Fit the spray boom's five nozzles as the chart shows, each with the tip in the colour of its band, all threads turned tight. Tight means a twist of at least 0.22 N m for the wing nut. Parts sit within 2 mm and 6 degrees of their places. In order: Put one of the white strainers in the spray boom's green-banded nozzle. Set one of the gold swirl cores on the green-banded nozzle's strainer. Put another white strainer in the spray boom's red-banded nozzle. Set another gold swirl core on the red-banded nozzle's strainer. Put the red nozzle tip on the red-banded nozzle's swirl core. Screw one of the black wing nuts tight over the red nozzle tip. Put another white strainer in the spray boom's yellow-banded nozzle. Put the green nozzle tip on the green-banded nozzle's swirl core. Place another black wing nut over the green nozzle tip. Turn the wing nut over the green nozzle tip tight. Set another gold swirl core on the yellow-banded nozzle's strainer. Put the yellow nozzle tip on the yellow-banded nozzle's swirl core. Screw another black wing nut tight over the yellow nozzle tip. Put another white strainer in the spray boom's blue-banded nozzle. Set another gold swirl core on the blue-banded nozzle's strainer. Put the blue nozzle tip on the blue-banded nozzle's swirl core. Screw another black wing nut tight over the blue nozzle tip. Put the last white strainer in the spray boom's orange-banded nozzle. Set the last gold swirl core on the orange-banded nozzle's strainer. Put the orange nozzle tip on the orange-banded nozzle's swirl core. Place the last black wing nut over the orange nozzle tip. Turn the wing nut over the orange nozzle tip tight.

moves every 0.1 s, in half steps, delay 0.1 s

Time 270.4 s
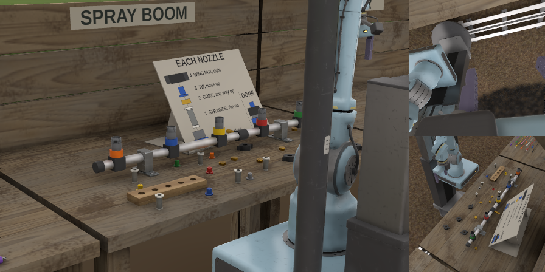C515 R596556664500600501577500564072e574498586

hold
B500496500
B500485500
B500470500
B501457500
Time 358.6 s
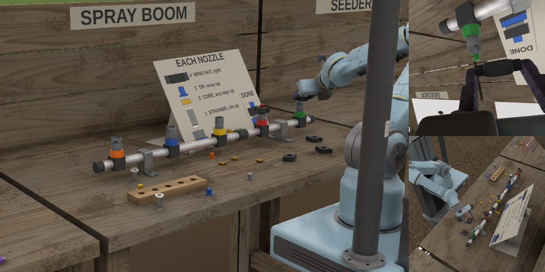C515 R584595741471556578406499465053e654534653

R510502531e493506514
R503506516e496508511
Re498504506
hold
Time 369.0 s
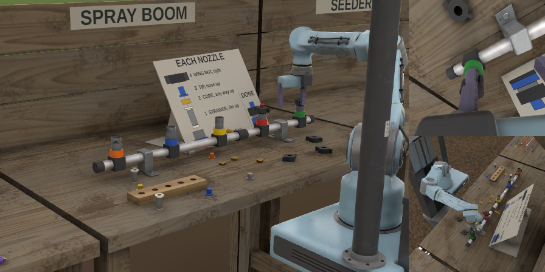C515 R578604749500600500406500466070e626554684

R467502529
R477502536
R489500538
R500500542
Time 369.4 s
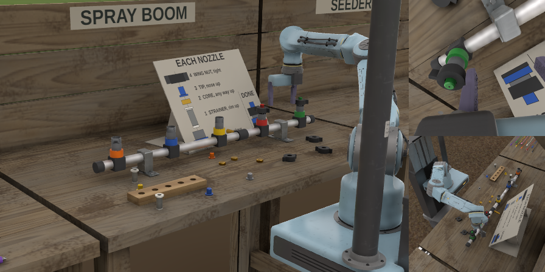C515 R572604755500600500406500466070e617557688

R514502539
R529502531
R542500519
R544500507
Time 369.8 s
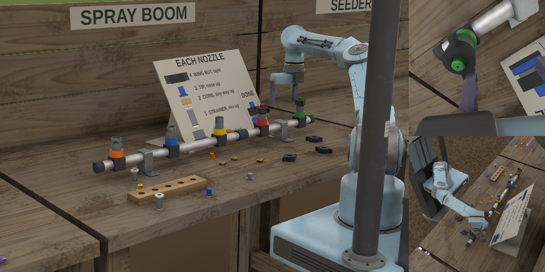C515 R576604763500600500406500466070e611562690

R541500491
R534500476
R525500464e557486482
R518500460
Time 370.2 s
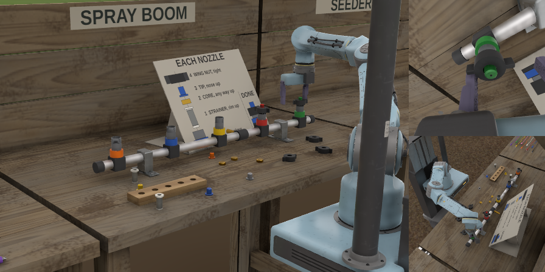C515 R584604760500600500406500466070e619560688

R506500460
R489500458
R474500465
R464500477
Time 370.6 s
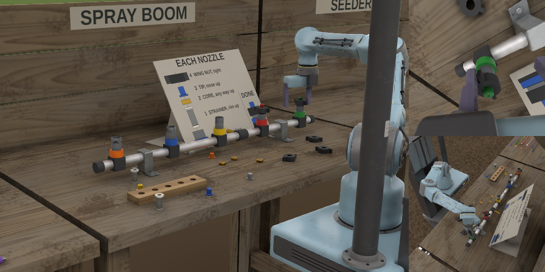C515 R584604751500600501406500466070e628556684

R457500489
R454500503
R463500515
R476502521
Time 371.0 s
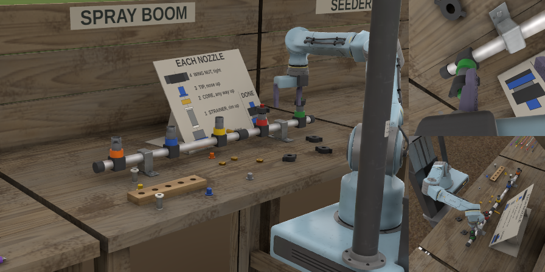C515 R575604750500600500406500466070e624554685

R486500521
R489500519e481516512
R491502518
R491502518
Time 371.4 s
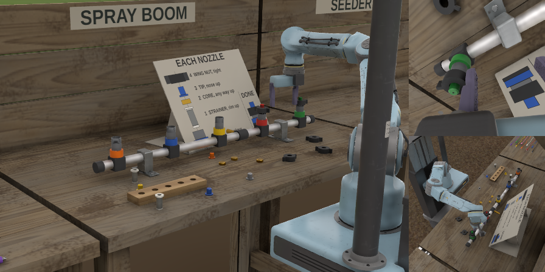C515 R573604752501600499406500466070e619556687

hold
hold
R503502499
R512498485
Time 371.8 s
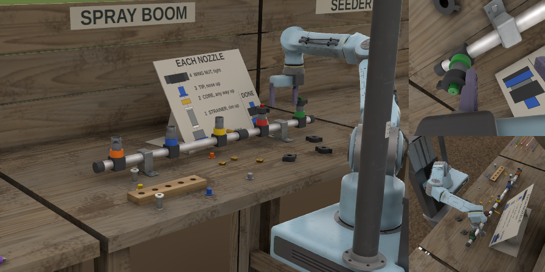C515 R573604752501600498406500466070e618557687

R512484483
R505466491
R494458492500496500500
R485454482500488500460
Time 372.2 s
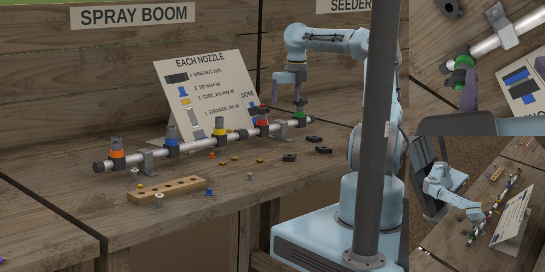C515 R575600750500600500406500465070e622553684

R465462460498468499460e499482491
R448474442496448499460e499488496
R439488432496436499464e499494497
R434496428496430499500e493500502
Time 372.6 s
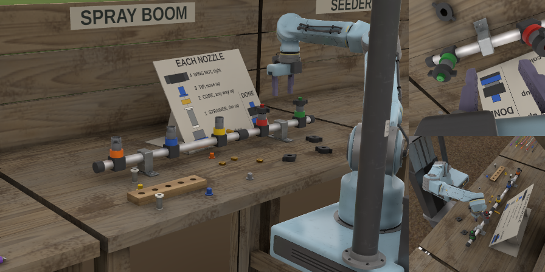C515 R566592740501600499420500440044e621549683

R435506431497430497500e487508508
R435510433497428497500e483514513
R437514433497428497500e479520516
R438520434497428497500e474524519
